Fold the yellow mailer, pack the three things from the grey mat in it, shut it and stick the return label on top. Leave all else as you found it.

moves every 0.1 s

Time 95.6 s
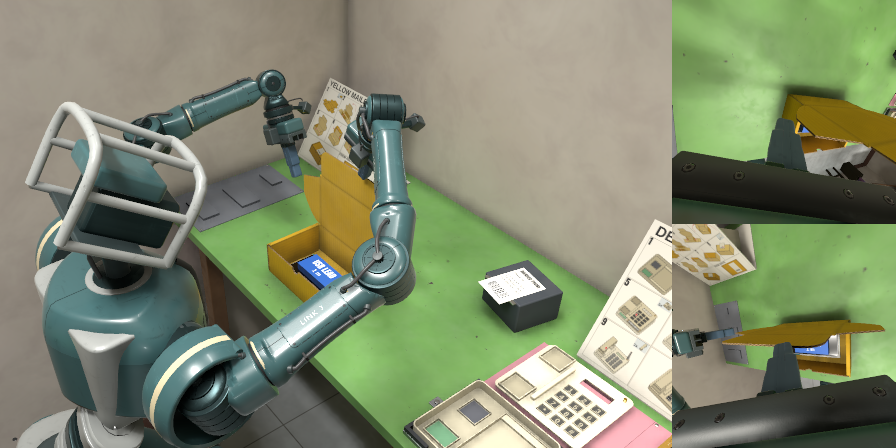C535 R512679550488587548563545436000e518663454 L479708599525591466554458427000e399677585

R490505492
R488504491
R489506491500500500500
R489507491
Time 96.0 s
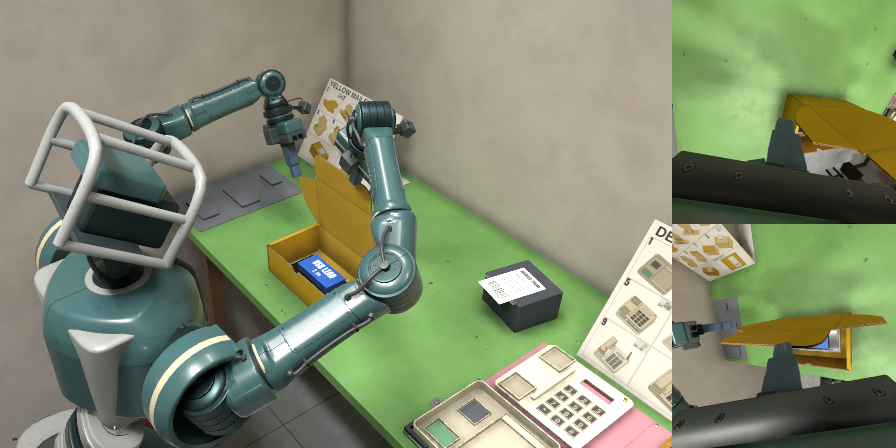C535 R507680546488586549563545437000e520663450 L479708599525591466554458427000e399677585

R488508491
R488510491
R487514491
R487520491
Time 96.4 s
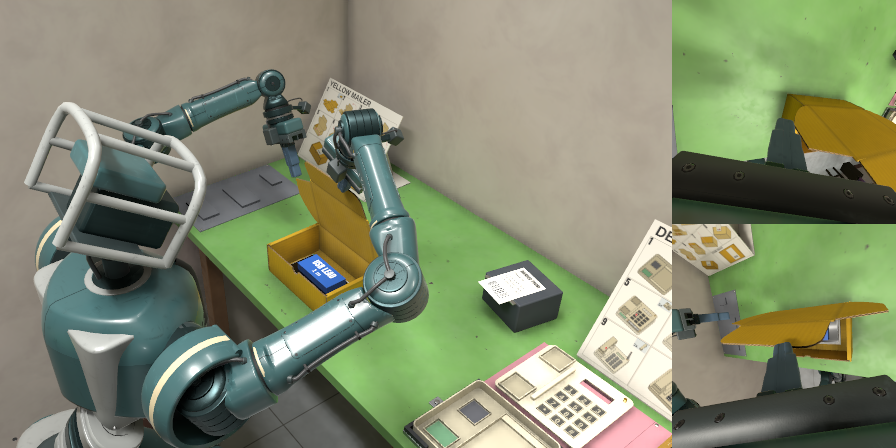C535 R501682541488586550563546437000e522664446 L479708599525591466554458427000e399677585

R488526492
R491532494
R495537497
R498533500
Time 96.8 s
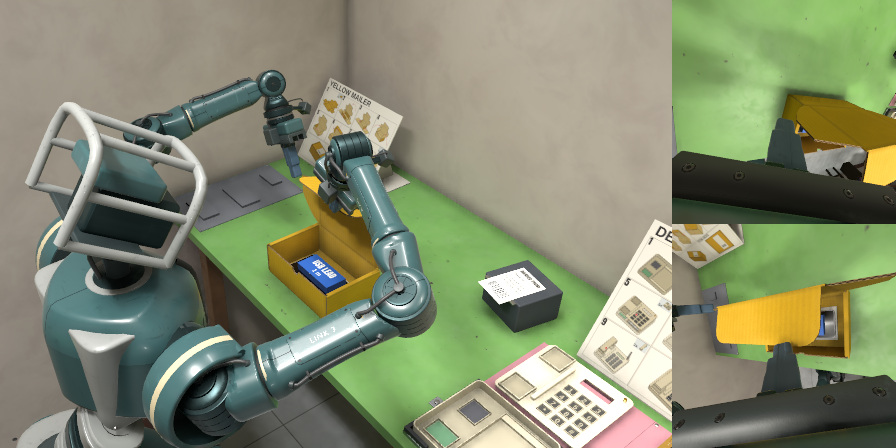C535 R498693539488586549563545437000e525668442 L479708599525591466554458427000e399677585

R500529501
R502525502e503507498 L500500500
R503516502
R499490499
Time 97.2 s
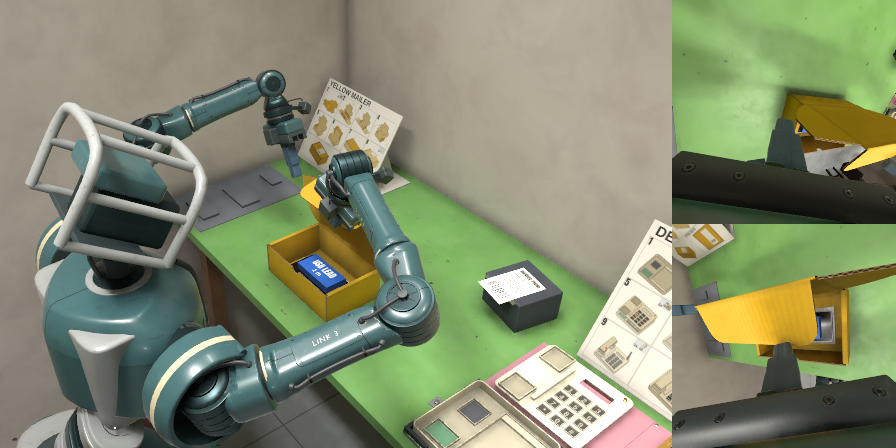C535 R498701539487586549563545437000e526671441 L479708599525591466554458427000e399677585

R497467495
R506458488498500501500
R519464481496500503500
R532479474496500504500
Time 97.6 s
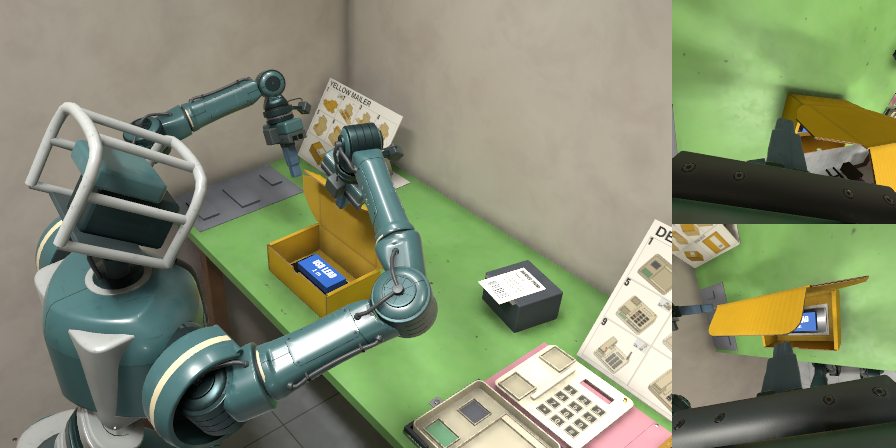C535 R503685533485588546561544435000e524666440 L479708599525591466554458427000e399677585

R538494470496500503500
R541505468496500503500
R539511469496500503500
R539518474495501504500e506511480
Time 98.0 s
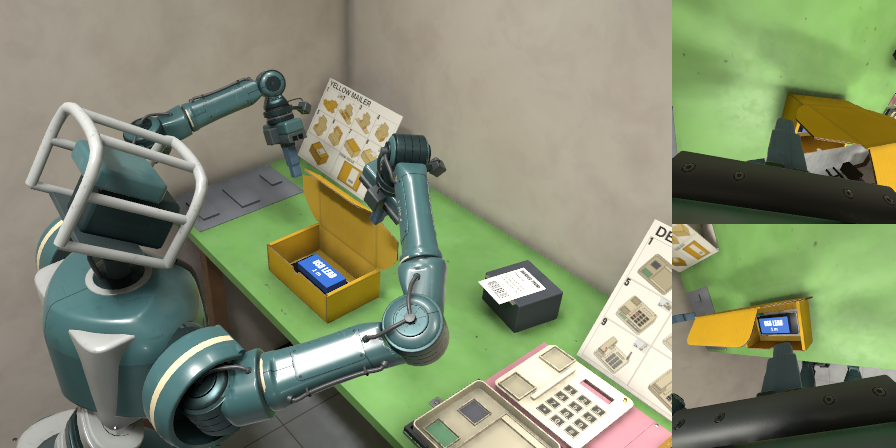C535 R519687520481589541559544432000e528670430 L479708599525591466554458427000e399677585

R538526481495501504500
R532535494495500503500
R524540506496500503500
R518540513496500502500
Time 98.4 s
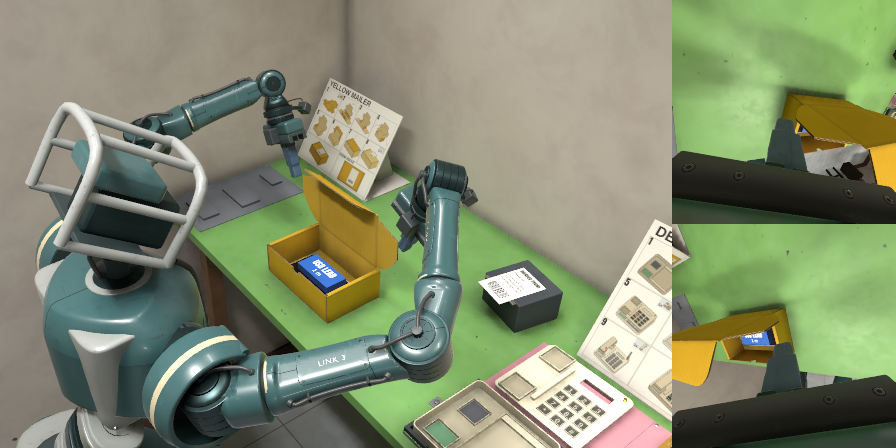C535 R531700518477590536557542429000e530676428 L479708599525591466554458427000e399677585

R515535512497500502500
R508520507498500501500
R503507502
hold
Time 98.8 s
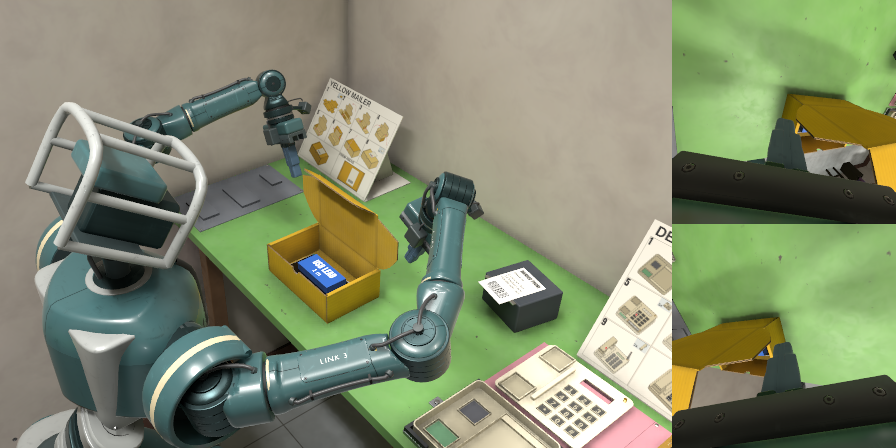C535 R535709521475591533556541428000e530680432 L479708599525591466554458427000e399677585

R500500500
R499500502 L501500499
R495500509 L507500493
R491500516500500501500 L513500487
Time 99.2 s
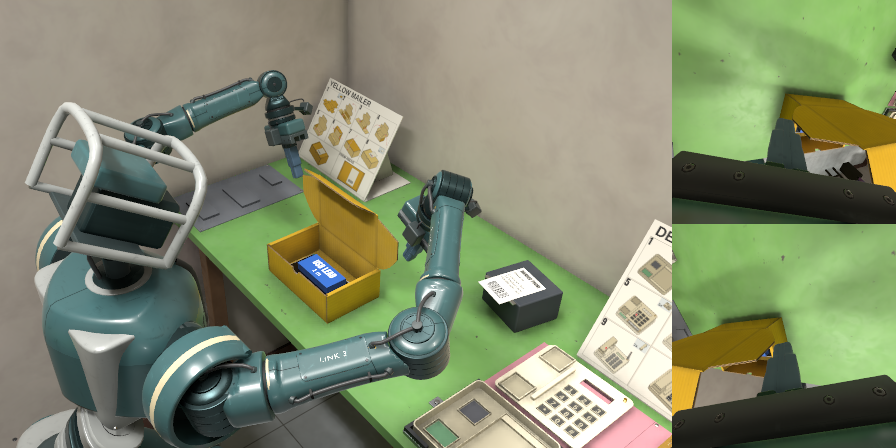C535 R533709524475591533556541428000e530680434 L480708597525591466554458427000e400677585

R490500514 L511501487
R491500508 L504501490
R490499500 L497500491e492497501
R489500496 L493500490499500500500
